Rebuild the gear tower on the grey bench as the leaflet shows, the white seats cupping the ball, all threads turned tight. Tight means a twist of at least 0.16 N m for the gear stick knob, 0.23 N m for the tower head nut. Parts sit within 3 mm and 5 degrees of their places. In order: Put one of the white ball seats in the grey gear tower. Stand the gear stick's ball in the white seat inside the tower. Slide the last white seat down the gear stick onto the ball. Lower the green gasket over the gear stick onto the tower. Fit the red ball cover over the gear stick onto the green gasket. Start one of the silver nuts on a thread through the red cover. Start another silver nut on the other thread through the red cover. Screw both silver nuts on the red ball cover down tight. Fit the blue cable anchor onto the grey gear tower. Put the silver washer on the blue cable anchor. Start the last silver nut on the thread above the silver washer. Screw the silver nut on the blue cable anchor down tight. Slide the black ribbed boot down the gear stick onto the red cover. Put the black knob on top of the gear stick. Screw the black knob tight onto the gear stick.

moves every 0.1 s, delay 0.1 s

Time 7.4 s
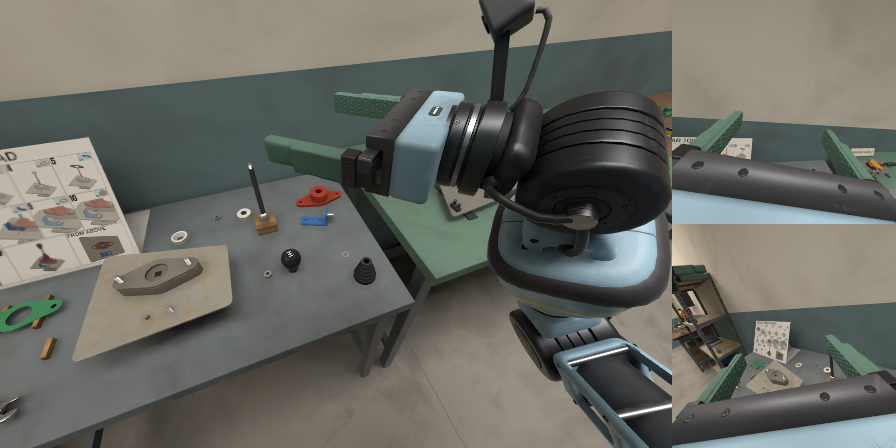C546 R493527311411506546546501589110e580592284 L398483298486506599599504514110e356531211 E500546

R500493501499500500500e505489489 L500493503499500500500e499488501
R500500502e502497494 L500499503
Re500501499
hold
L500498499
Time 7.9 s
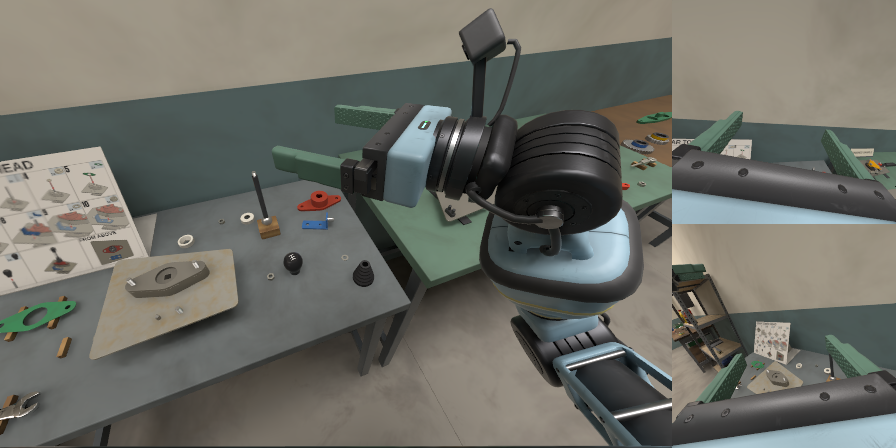C546 R493531315411507546546502589110e582594282 L398487301486507599599504514110e356532213 E500546

hold
R502500501500501500460
R506503503499501499460
R513508507497503497462
R524514513495505495500
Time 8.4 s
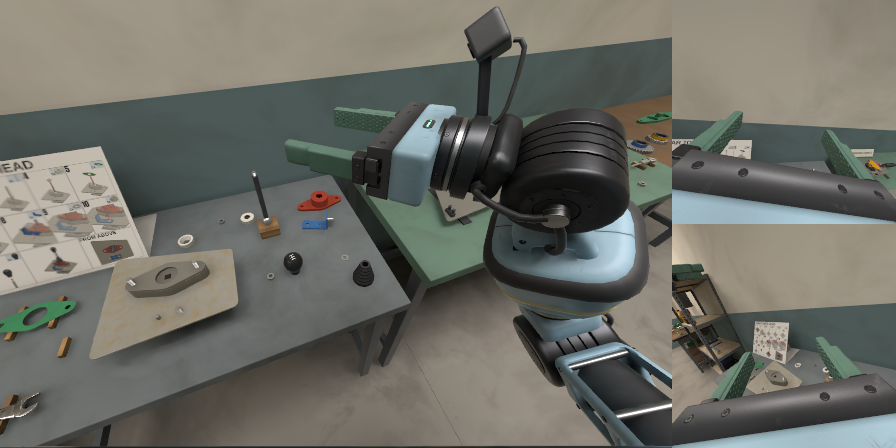C546 R495532316412508547547503588079e583594282 L398487301486507599599504514110e356531213 E500546

R533519517493507493500
R540524522492509492500
R544526524491510491500
R545527524491510490500
R545527524491510490500
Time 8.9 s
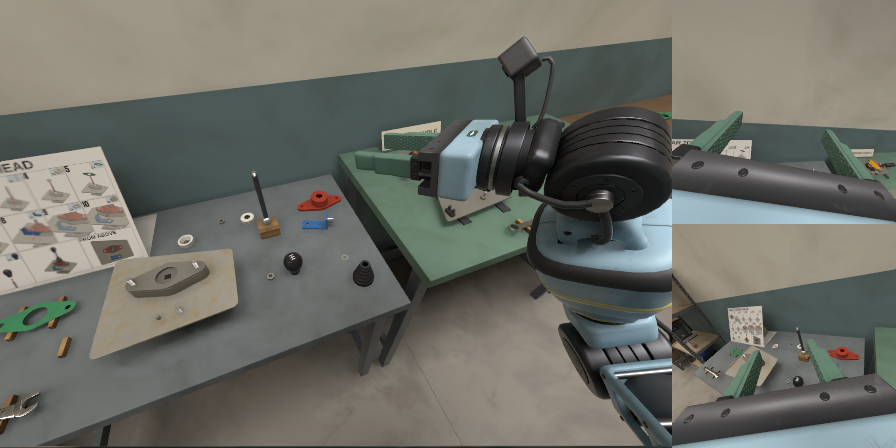C546 R514544327423527557561507579062e596593278 L398487301486507599599504514110e356531213 E500546

R546527524491511491500
R546527523490511491500
R546527523490510490500
R546527523491510490500
R546527523491510491500
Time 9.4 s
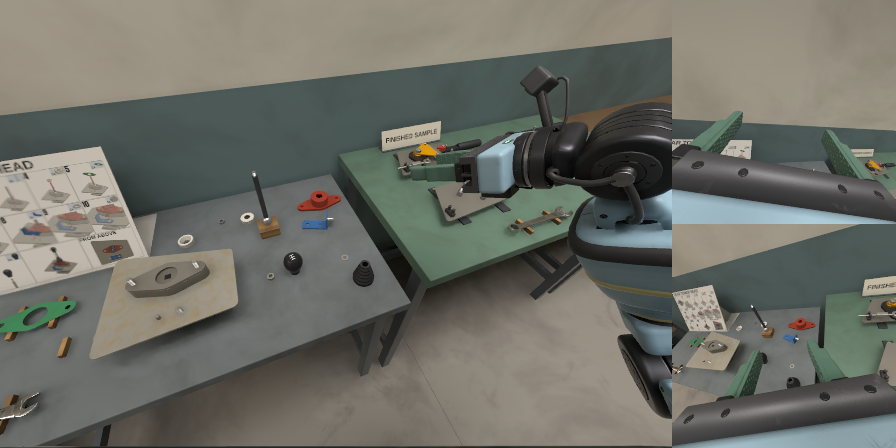C546 R539559340441550563576507565062e610589271 L398487301486507599599504514110e356531213 E500546

R546527523491510491500
R546526523491510490500
R545525521491510491500
R540523519492509492500e505494499
R533519515494508493500
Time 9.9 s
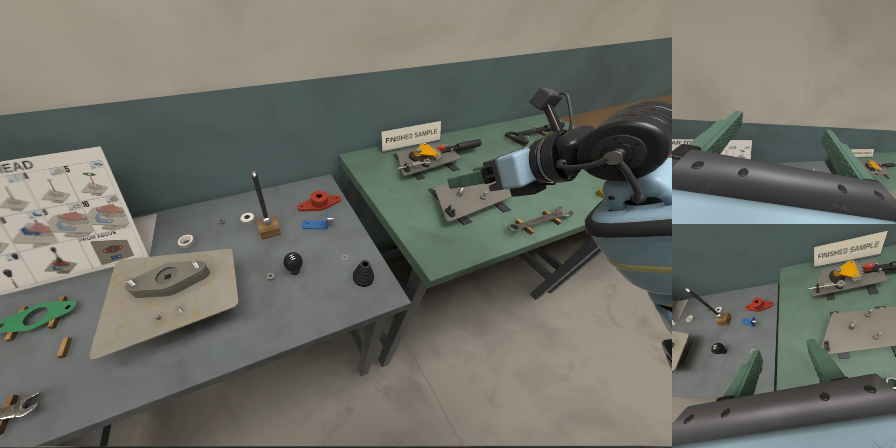C546 R563573352462569562587503549062e618584268 L398487301486507599599504514110e356531213 E500546

R522512510496505495500
R513507506498503497500
R505502503499502499500
hold
hold
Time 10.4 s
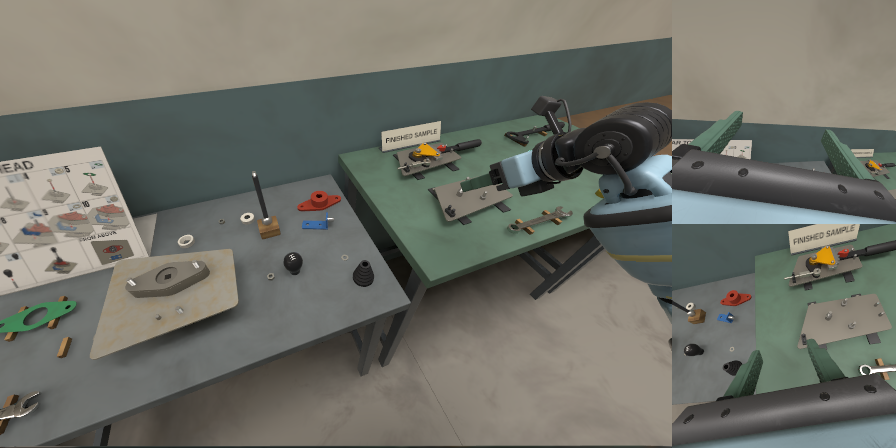C546 R572578356471574560590500543062e619583268 L398487301486507599599504514110e356532213 E500546

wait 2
L499499500
L499497502502500498500
L498494504504500497500
L497492506506500496500
L496490507507500495500e499504503
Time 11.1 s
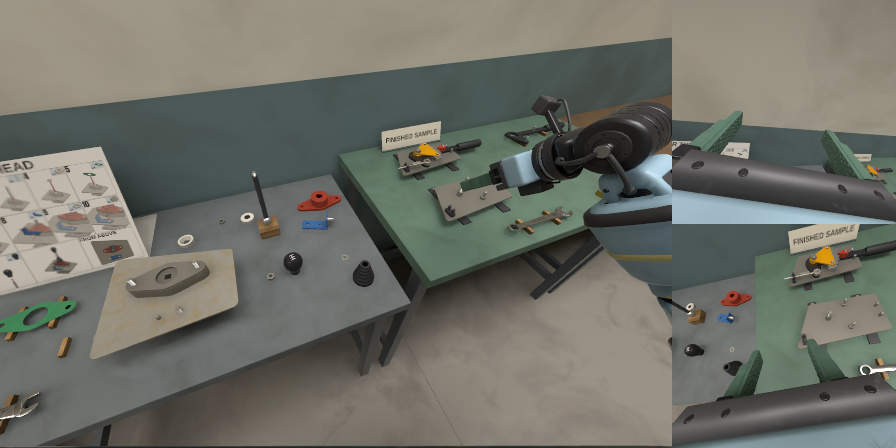C546 R572578356471574560590500543062e619583268 L398485302486503599599500514110e356532214 E500546

L495488508508501493500e500503502
L495485509510501492500e499504503
L495484510512501492500e499506506
R500500500 L495482511513502492500e499507508
L496482512514503492500e499508508
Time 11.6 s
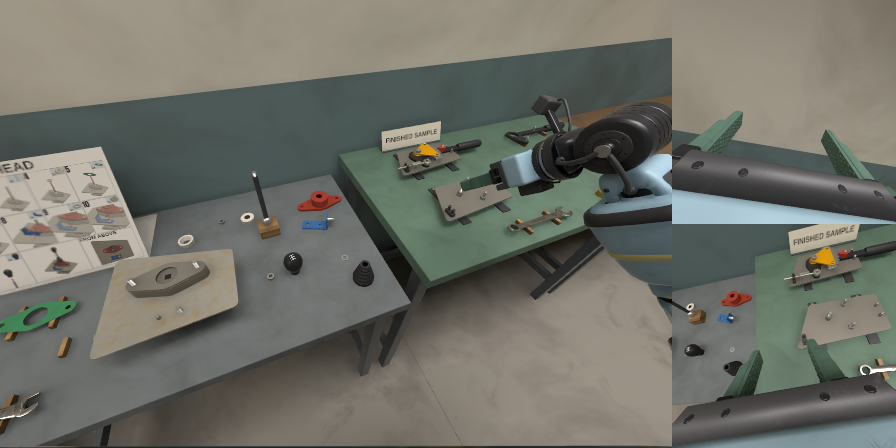C546 R572578356471574560590500543062e619583268 L395478307487487598598485511110e356534216 E500546

L496481511515504492500e498507508
L498482511516505492500e499509509
L500481510516506493500e500509511
L503484512515508494500e500510512
L506485512515510495500e501509512
